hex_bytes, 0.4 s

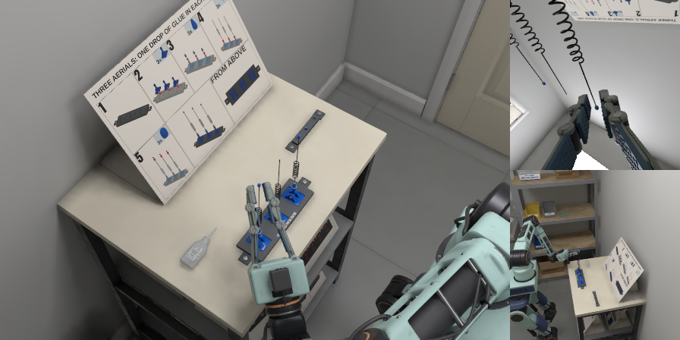R 7 879 528, -20 -49 85, -97 1 -23, 17. Base. Camera 1084, 0 83 55, 100 0 0

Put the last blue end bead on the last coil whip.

7DF7FD7C5800800800DAE800800800
